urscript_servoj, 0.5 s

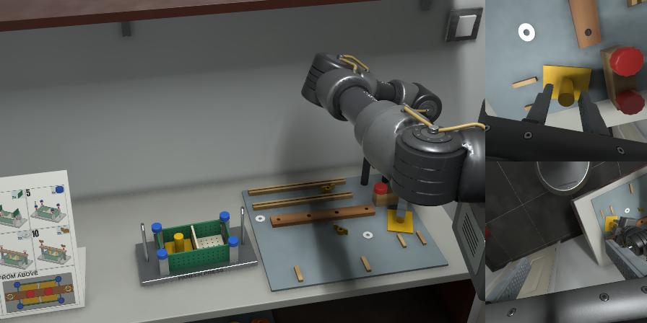R joints 155 6 -125 119 -34 45 -154, 382 -62 450, 0 0 -100, 0 100 0, 110. L joints 83 21 -111 98 -68 -10 58, 484 161 59, 0 0 -100, 95 -32 0, 38. Torso joints 845. Base. Camera -712 527 1066, 81 2 -59, 1 -100 -1
servoj([2.7092, 0.0970, -2.1881, 2.0728, -0.5900, 0.7898, -2.6917]) # right
rq_move(0) # right
servoj([1.4504, 0.3647, -1.9332, 1.7097, -1.1863, -0.1673, 1.0109]) # left
rq_move(166) # left
set_torso([0.845])
set_base([0.000, 0.000, 0.0000])

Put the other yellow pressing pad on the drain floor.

servoj([1.4475, 0.3640, -1.9338, 1.7062, -1.1837, -0.1694, 1.0078]) # left
rq_move(249) # left
